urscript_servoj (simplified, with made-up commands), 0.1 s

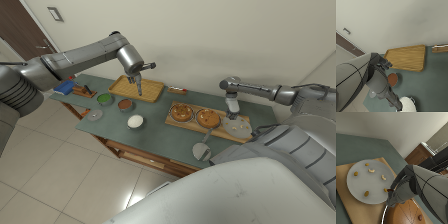R joints 7 80 -27 96 95 -100 -150, 343 -622 876, 4 -2 -100, -95 32 -4, 0, tips 18 40 122, 19 63 123, 7 48 68, -12 47 60. L joints 90 20 -71 76 -125 81 -104, 663 -121 1090, 0 0 -100, -100 0 0, 104, tips 9 10 133, 25 -112 135, 7 -113 135, -11 -113 131. Torso joints 810. Base. Camera 123 -38 1503, 56 -29 -78, -46 -89 0
right: servoj([0.1165, 1.3953, -0.4744, 1.6724, 1.6523, -1.7535, -2.6107])
right: rq_move(255)
right: set_thumb([0.018, 0.040, 0.122])
right: set_index([0.019, 0.063, 0.123])
right: set_middle([0.007, 0.048, 0.068])
right: set_ring([-0.012, 0.047, 0.060])
left: servoj([1.5678, 0.3527, -1.2436, 1.3297, -2.1888, 1.4200, -1.8233])
left: rq_move(0)
left: set_thumb([0.009, 0.010, 0.133])
left: set_index([0.025, -0.112, 0.135])
left: set_middle([0.007, -0.113, 0.135])
left: set_ring([-0.011, -0.113, 0.131])
set_torso([0.810])
set_base([0.000, 0.000, 0.0000])

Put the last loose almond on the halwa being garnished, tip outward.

right: servoj([0.1215, 1.3763, -0.4245, 1.6544, 1.7762, -1.7328, -2.3849])
right: rq_move(254)
right: set_thumb([0.018, 0.046, 0.120])
right: set_index([0.020, 0.058, 0.121])
set_base([0.000, 0.000, 0.0004])
